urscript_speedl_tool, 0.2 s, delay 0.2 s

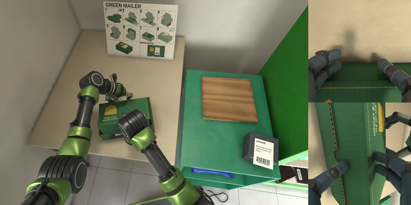R -139 739 312, -28 73 63, -11 -68 73, 42, tips 0 -28 144, 12 30 146, -12 32 146. L -201 790 475, -3 97 24, 100 2 4, 60, tips 0 39 146, 12 -38 146, -12 -38 146. Base. Camera 859, -3 87 49, 100 4 0

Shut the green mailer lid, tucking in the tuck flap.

speedl(in_tool([-0.003, -0.058, 0.024, -0.03, -0.01, -0.01]), a=5) # right
rq_move(139) # right
set_thumb([0.000, -0.011, 0.002]) # right
set_index([0.000, 0.018, 0.003]) # right
set_middle([0.000, 0.011, 0.001]) # right
speedl(in_tool([0.000, 0.000, 0.000, 0.00, 0.00, 0.00]), a=5) # left
rq_move(133) # left
set_thumb([0.000, 0.000, 0.000]) # left
set_index([0.000, 0.000, 0.000]) # left
set_middle([0.000, 0.000, 0.000]) # left
set_base([0.000, 0.000, 0.00])
